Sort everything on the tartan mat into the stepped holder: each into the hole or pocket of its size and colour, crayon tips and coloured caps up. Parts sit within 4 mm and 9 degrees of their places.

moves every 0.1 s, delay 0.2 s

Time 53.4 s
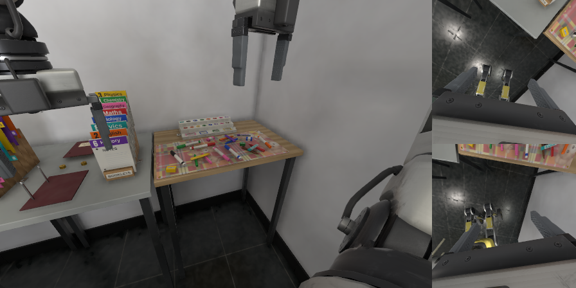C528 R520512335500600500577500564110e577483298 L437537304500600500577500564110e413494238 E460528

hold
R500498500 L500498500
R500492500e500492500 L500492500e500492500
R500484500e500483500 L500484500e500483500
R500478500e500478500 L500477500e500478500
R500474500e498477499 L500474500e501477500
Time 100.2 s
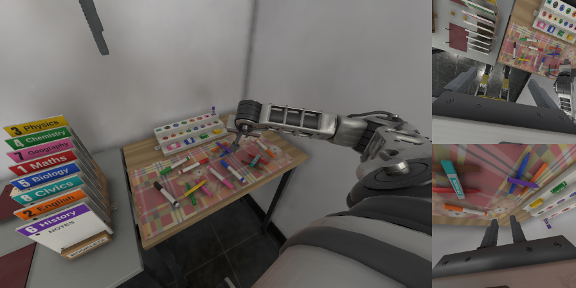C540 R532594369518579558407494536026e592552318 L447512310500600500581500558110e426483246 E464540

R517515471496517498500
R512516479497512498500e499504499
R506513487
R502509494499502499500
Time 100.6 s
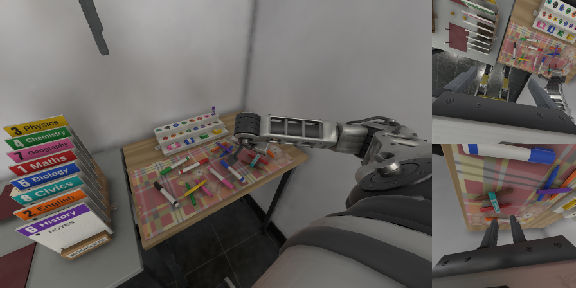C540 R538600358532581549417499556026e592555317 L447512310500600500581500558110e426483246 E464540

R501506498
hold
hold
hold
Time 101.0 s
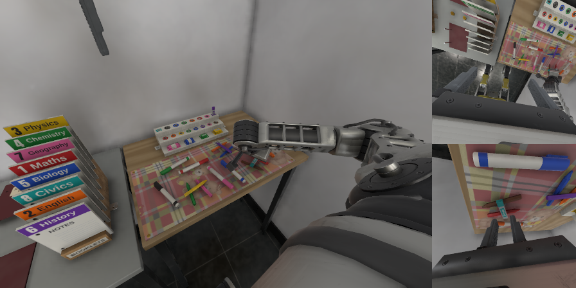C540 R539603356534581548418500557026e591556317 L447512310500600500581500558110e425483246 E464540

R500507500
R500515500
R500517500
R500513500
R499508499
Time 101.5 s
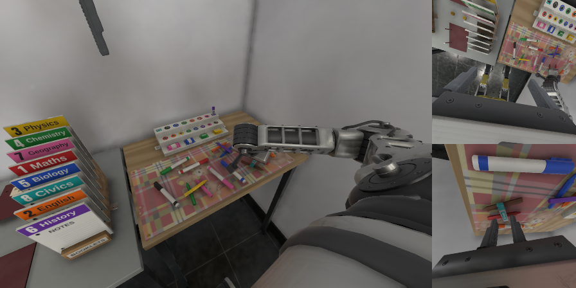C540 R539607356534581548418500557026e591557316 L447512310500600500581500558110e425483246 E464540

hold
R500500500
hold
hold
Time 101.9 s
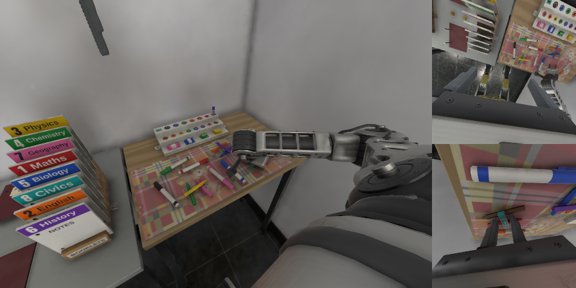C540 R539610356534581548418500557026e591558316 L447512310500600500581500558110e425483246 E464540

hold
R500500500500500500483
hold
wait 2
R498495501500499500500
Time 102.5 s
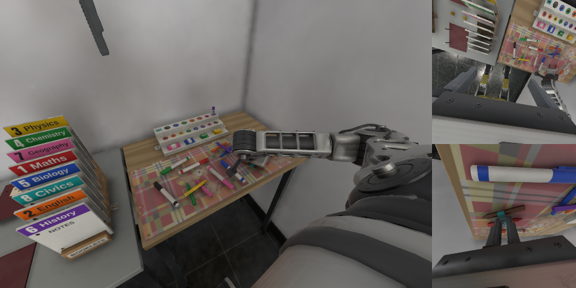C540 R539610356534581548418500557012e591558316 L447512310500600500581500558110e425483246 E464540

R495487502499496499500
R489482504498490496500
R483483506496481493500
R478485508494474490500
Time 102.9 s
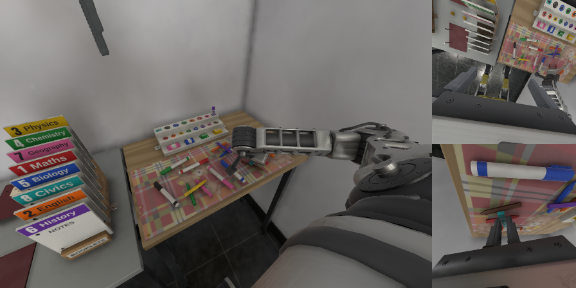C540 R536605357532581549414503551012e590557317 L447512310500600500581500558110e425483246 E464540

R475485509493470488500
R473487509494468487500
R472489509495467486500
R472490509495466485500
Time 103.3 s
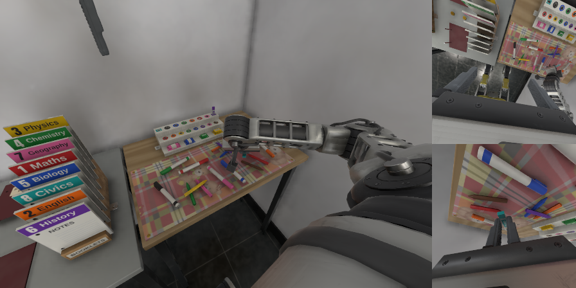C540 R526598361523581554403522509012e584557321 L447512310500600500581500558110e425483246 E464540

R472490510496467485500
R471491510498467485500
R470491510498467485500
R470491510499468484500
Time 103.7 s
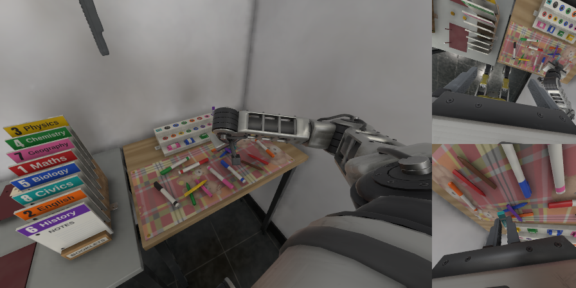C540 R512594366512580559422545456012e577557326 L447512310500600500581500558110e425483246 E464540

R470492510500468484500
R470493510501467484500
R470493511502468483500
R470493511503468483500
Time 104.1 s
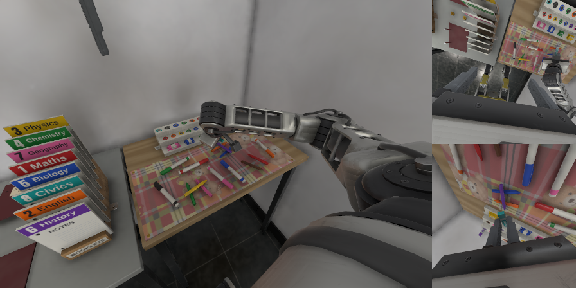C540 R500591369503578562459558430012e570555329 L447512310500600500581500558110e426483246 E464540

R469493510504468483500
R470494510505469482500
R469494511506469482500
R469494511506469482500
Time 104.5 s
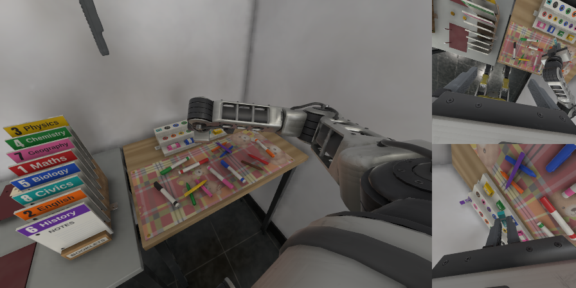C540 R487588374493575566511566426012e562553333 L447512310500600500581500558110e425483246 E464540

R470495510507470482500
R470495510508470481500
R469495511510470481500
R469496511510471481500
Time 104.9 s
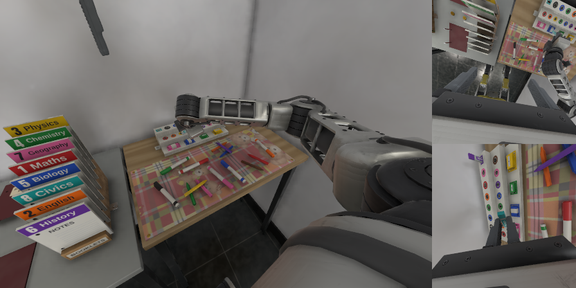C540 R473586379483571568559563450012e554549335 L447512310500600500581500558110e425483246 E464540

R470496511511471481500
R471496511512472481500
R471497511513472481500
R470498511514472480500
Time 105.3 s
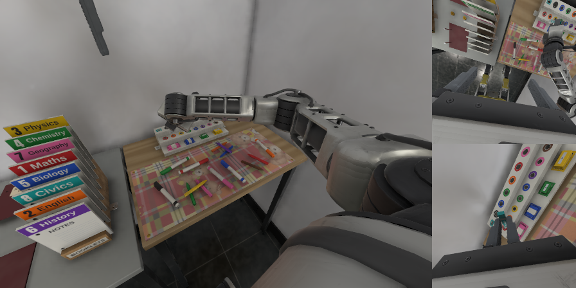C540 R460584384472566570589545492012e546546336 L447512310500600500581500558110e426483246 E464540

R470499511514473480500
R472500511514476482500
R476501511513479484500
R480504510510485488500
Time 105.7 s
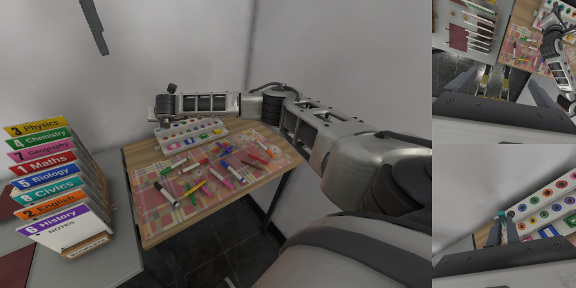C540 R447583389463561570592515535012e537542336 L447512310500600500581500558110e425483246 E464540

R485507508505492494500
R490508505502496498500
R496507502
R500505501
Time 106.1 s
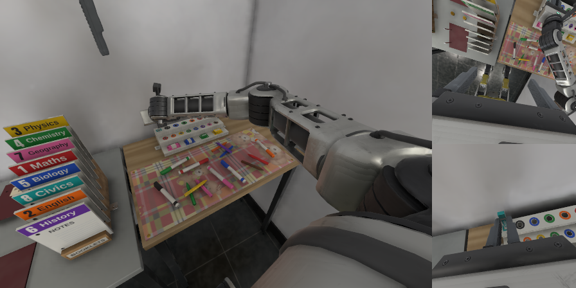C540 R440586392459558570586500550012e531542335 L447512310500600500581500558110e426483246 E464540

hold
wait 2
R500500499
R500501499
R500501499
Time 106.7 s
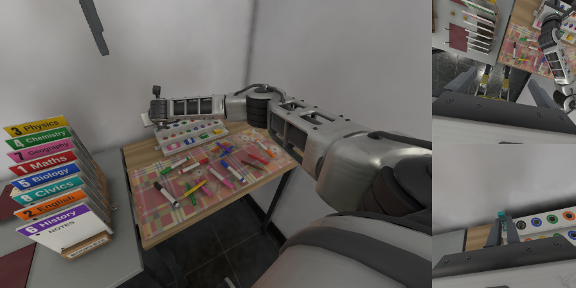C540 R440587393459558570586500550012e531543335 L447512310500600500581500558110e426483246 E464540

hold
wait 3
R500501500
R500503500
R500504500
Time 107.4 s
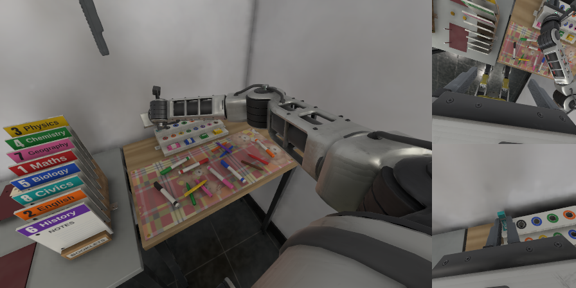C540 R440588392459558570586501550012e531543335 L447512310500600500581500558110e425483246 E464540

R500504500
R500504500
R500503500
hold
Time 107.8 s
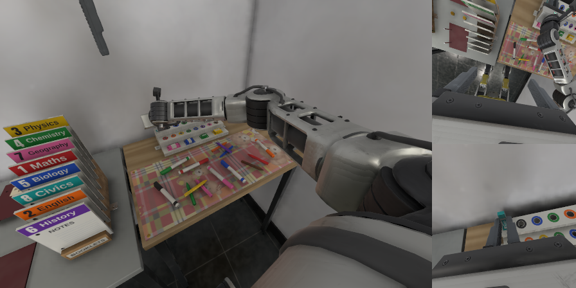C540 R440589392459558570586501550012e531544335 L447512310500600500581500558110e425483246 E464540

hold
R500503500
R500506500
R500510500
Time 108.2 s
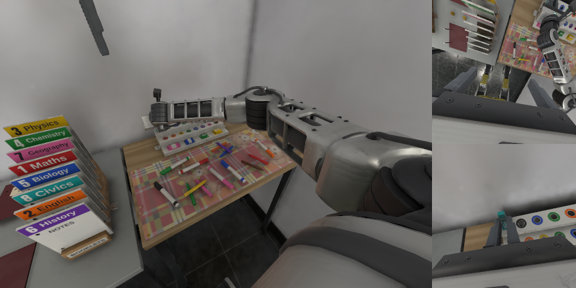C540 R440590392459558570586501550012e530544335 L447512310500600500581500558110e425483246 E464540

R499513500
R499512500
R500509500
hold
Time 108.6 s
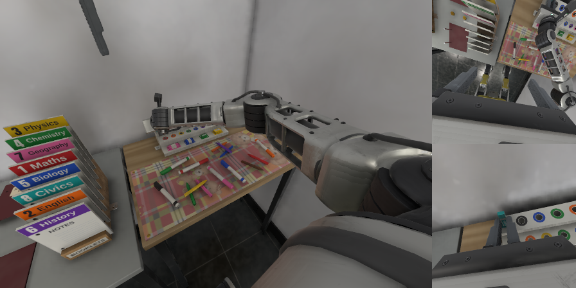C540 R439595392459558570586501550012e529546334 L447512310500600500581500558110e425483246 E464540

hold
R500500500
hold
R500500500500500500515
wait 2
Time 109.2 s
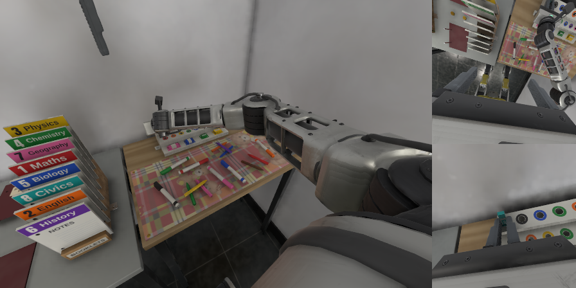C540 R439596392459558570586500550012e529547334 L447512310500600500581500558110e425483246 E464540

hold
R501499499
R504494493500501500500
R509490487498503500500
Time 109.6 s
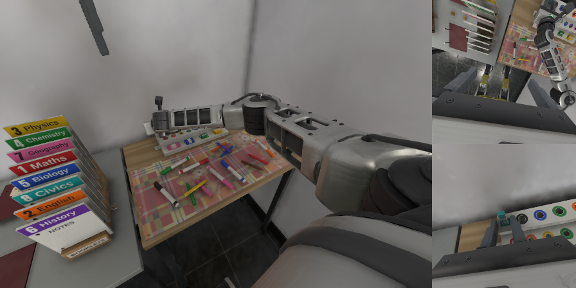C540 R439596392459558570586501550027e530547334 L447512310500600500581500558110e425483246 E464540

R513489479492508501500
R516490474487515502500
R517493471483521503500
R518498470481525503500
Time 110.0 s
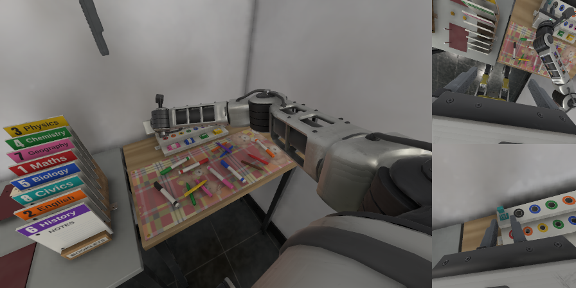C540 R444592385464563569590505542027e534544335 L447512310500600500581500558110e425483246 E464540

R517503471482527502500
R517505472483528501500
R516507473484530500500
R516509474486531499500
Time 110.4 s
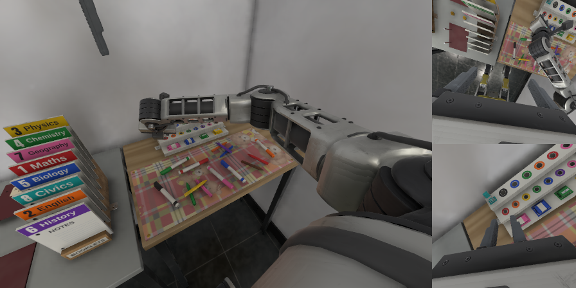C540 R452592371489581557599515498027e531544335 L447512310500600500581500558110e425483246 E464540

R515511474488531498500
R515512476490530497500
R513514479492528497500
R511515483494525496500
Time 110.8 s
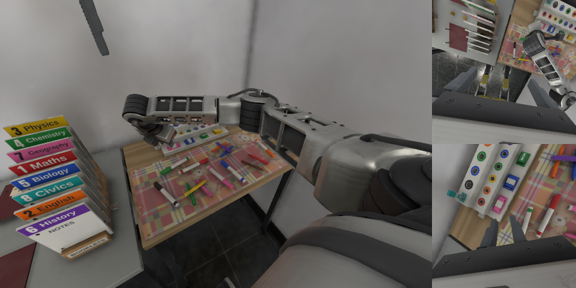C540 R459596361511590543589510456027e524547333 L447512310500600500581500558110e426483246 E464540

R508515487496519497500
R505515490498512498500
R503512494499506498500
R502509497
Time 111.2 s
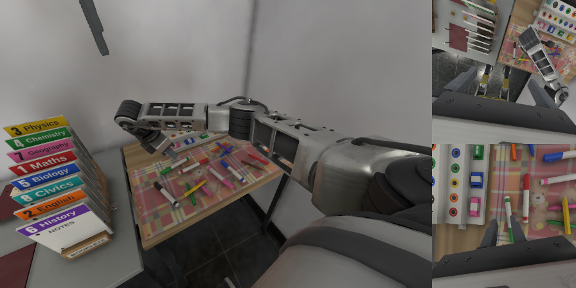C540 R463602354527592529570501428027e519550330 L447512310500600500581500558110e426483246 E464540

hold
hold
hold
R499508500
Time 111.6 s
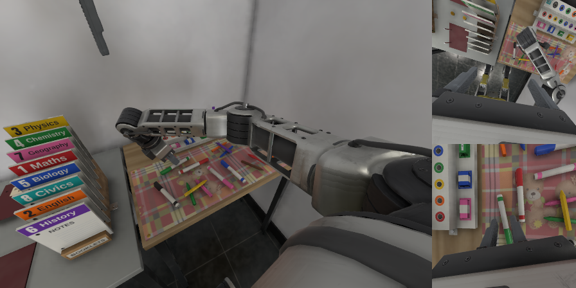C540 R464605353530592527568500426027e519552330 L447512310500600500581500558110e426483246 E464540

R499516500
R500517500
R500514500
R500508500
